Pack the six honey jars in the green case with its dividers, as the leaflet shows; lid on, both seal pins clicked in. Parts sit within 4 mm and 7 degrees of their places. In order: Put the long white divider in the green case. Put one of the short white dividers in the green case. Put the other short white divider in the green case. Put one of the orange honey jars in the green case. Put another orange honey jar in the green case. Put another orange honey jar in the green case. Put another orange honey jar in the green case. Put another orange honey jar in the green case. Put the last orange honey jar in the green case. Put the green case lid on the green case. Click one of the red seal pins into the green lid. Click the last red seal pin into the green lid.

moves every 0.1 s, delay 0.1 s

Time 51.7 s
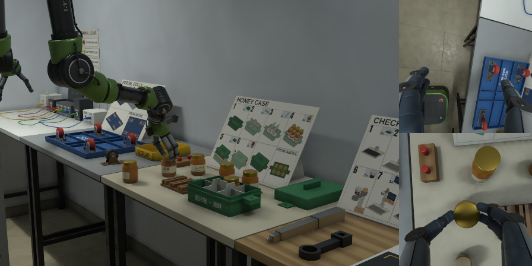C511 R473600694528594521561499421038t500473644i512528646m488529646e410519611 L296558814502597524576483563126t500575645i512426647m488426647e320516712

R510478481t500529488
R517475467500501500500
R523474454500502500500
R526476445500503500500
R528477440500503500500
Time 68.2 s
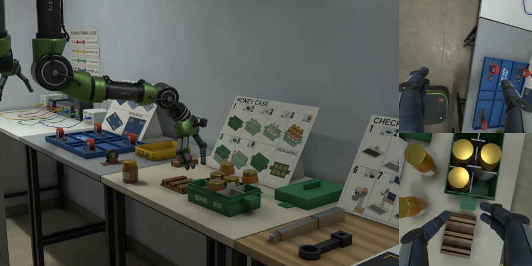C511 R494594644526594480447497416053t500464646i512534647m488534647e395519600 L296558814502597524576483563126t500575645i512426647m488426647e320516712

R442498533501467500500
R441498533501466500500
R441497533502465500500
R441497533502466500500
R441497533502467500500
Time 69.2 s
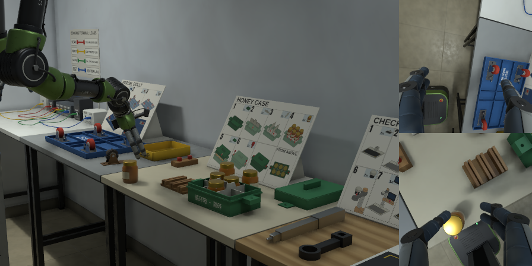C511 R446591672534594508527498404053t500464646i512534647m488534647e389515579 L296558814502597524576483563126t500575645i512426647m488426647e320516712

R480505510
hold
R496503501
hold
hold
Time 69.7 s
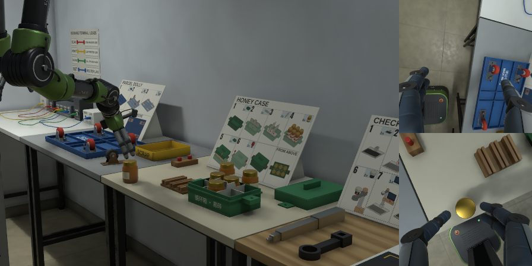C511 R439593676533594509530499404053t500464646i512534647m488534647e392515579 L296558814502597524576483563126t500575645i512426647m488426647e320516712

hold
R502505500501500500500
R503511500
R504516500
R504518500
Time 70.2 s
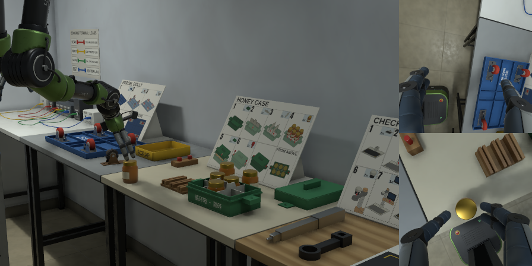C511 R439595676533594510530499405053t500464646i512534647m488534647e392515579 L296558813502597524576483563126t500575645i512426647m488426647e320516712

R504516500
R503513500
R502508499
hold
hold
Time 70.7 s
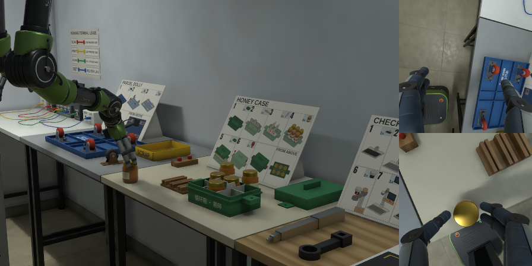C511 R441601676533594510530499404053t500464646i512534647m488534647e392516582 L296558814502597524576483563126t500575645i512426647m488426647e320516712

R500500499
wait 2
Rt500505500i500495500m500495500
hold
Rt500505500i500495500m500495500
Rt500505500i500495500m500495500
Rt500505500i500495500m500495500
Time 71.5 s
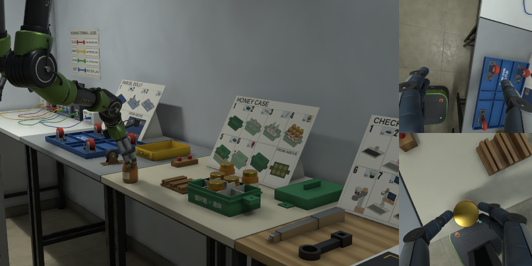C511 R441601676533594510530499404043t500469646i512529647m488530647e393516582 L296558814502597524576483563126t500575645i512426647m488426647e320516712

Rt500501500i500499500m500499500
Rt500512497i500491498m500491498
Rt500524491i500482494m500481494
Rt500533485i500475491m500474491
Rt500531486
R500497499t500525491i500479494m500477493
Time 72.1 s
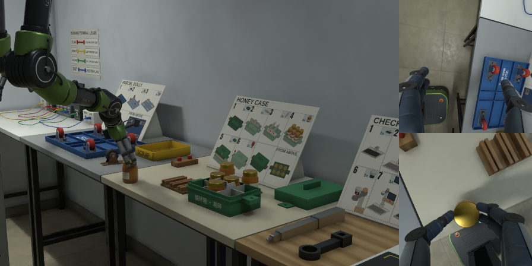C511 R441601676533594510530499404038t500473644i512528646m488529647e393516582 L296558814502597524576483563126t500575645i512426647m488426647e320516712

R500492499t500522492i500480494m500479493
R503489499t500525490i500478493m500476492
R507489498t500528489i500475492m500474492
R518488496t500530488m500473491
R533486493
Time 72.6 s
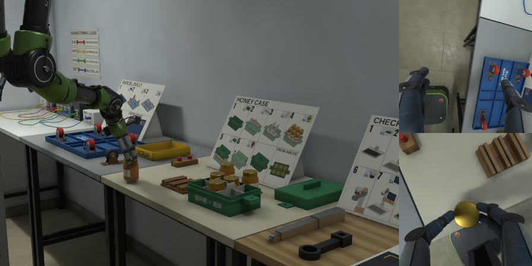C511 R443598676533594510530499405038t500473644i512528646m488528647e391516582 L296558814502597524576483563126t500575645i512426647m488426647e320516712

R546483488
R554482481
R557481474500502500500
R557481468500505500500
R554482462500508499500
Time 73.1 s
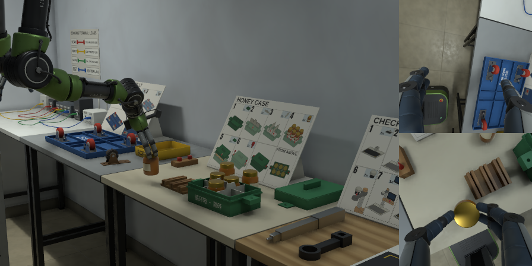C511 R464591668533594509528500404038t500473644i512528646m488528647e388517591 L296558814502597524576483563126t500575645i512426647m488426647e320516712

R552482459500510499500
R549484455500512498500
R547485452500513499500
R544486449500514499500
R542487447499514500500
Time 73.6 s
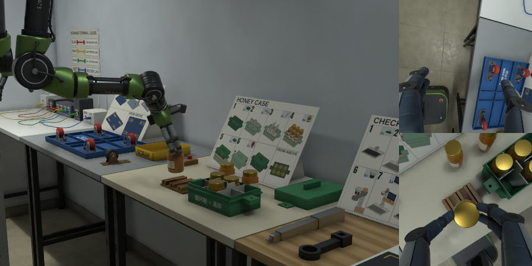C511 R485585650535594505512501401038t500473644i512528646m488528647e389518599 L296558814502597524576483563126t500575645i512426647m488426647e320516712

R539488445498514500500
R538489444498513501500
R533491447498512501500i500474491
R527493452498510500500
R519498463498507500500
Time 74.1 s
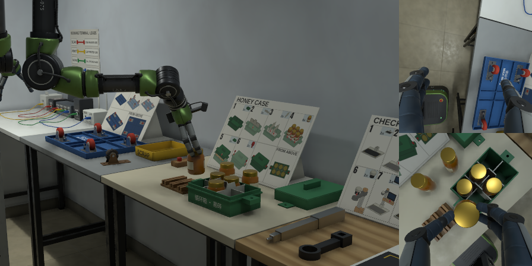C511 R501581628534594498495499400038t500473644i512527646m488528647e395519604 L296558814502597524576483563126t500575645i512426647m488426647e320516712

R511502476
R505504487499502500500
hold
hold
hold
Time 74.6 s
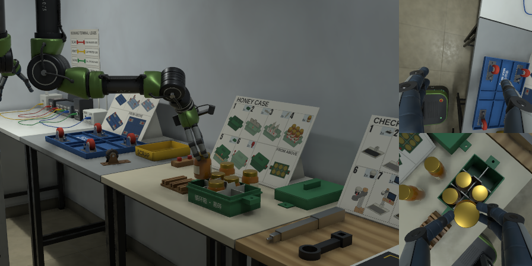C511 R504582622534594495491498400038t500473644i512527646m488528647e397519605 L296558813502597524576483563126t500575645i512426647m488426647e320516712

hold
R500503500499500501500
R500507500499500502500
R500511500
R500514499
R500516499
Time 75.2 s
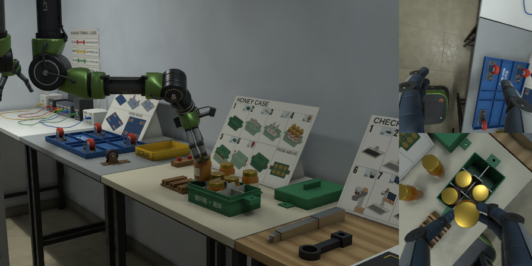C511 R504585623532594494491497400038t500473644i512527646m488528647e399519605 L296558814501597524576483563126t500575645i512426647m488426647e320516712

R499518499
R499520499
R499522499
R500523499
R500523499
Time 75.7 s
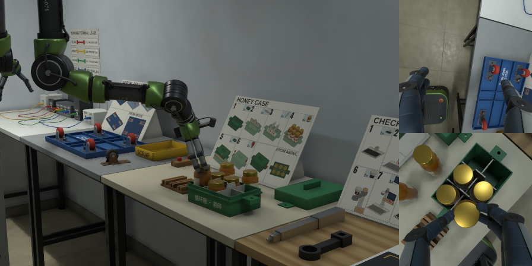C511 R504593623532594494491497400038t500473644i512527646m488528647e401519605 L296558813502597524576483563126t500575645i512426647m488426647e320516712

R500519499
R499515499
hold
hold
hold
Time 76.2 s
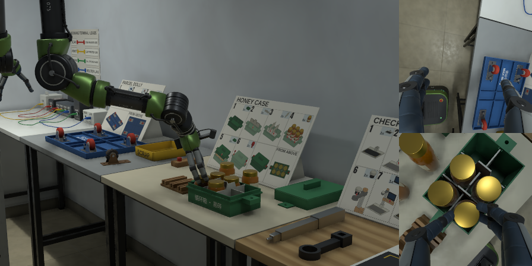C511 R504600623532595494491497400038t500473644i512527646m488528647e403519605 L296558813501597524576483563126t500575645i512426647m488426647e320516712

R499500499
hold
Rt500529489m500472490
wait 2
R500501499t500515495i500486496m500486496
Rt500501500i500499500m500500501
Rt500499500i500501500m500501500
Rt500498500i500503500m500503500
R500500499t500497500i500503500m500503500
R500498499t500495500i500505500m500504500
R500494499t500495501m500504500
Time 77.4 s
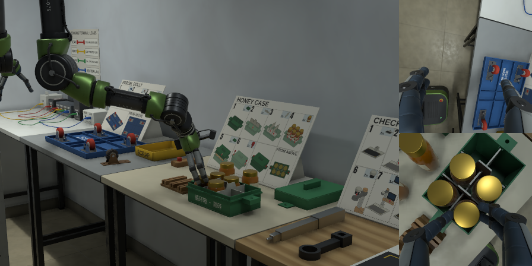C511 R504600623532594494491497400044t500470645i512531647m488531647e403519605 L296558814502597524576483563126t500575645i512426647m488426647e320516712

R499491499
R500487501i500501500m500501500
R502485505
R507482514500499500500
R513481525501498500500
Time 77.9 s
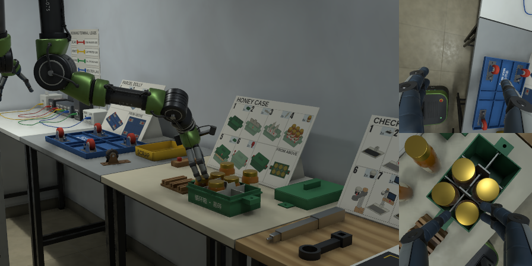C511 R504596624532594494491497400053t500465646i512534647m488535647e402519605 L296558813502597524576483563126t500575645i512426647m488426647e320516712

R519482538501494500500
R524486547502490500500
R525491554502487499500
R525496557502487499500
R524500558501488499500
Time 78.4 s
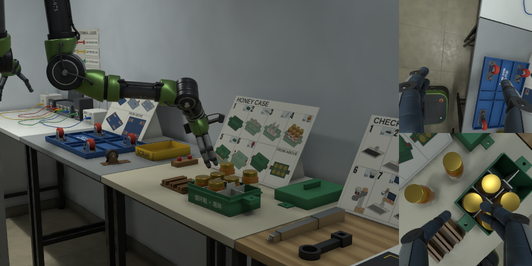C511 R512590639533594498500498400053t500465646i512534647m488535647e411519606 L296558814501597524576483563126t500575645i512426647m488426647e320516712

R523502557501491499500
R520503551501494499500
R516503543
R510504529
R506506517
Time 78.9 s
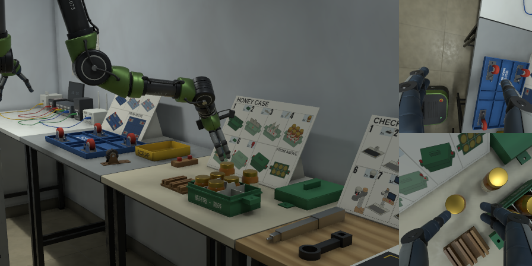C511 R522592664534594503513499401053t500465646i512534647m488535647e428516615 L296558814501597524576483563126t500575645i512426647m488426647e320516712

R502505507
hold
hold
hold
R501505500
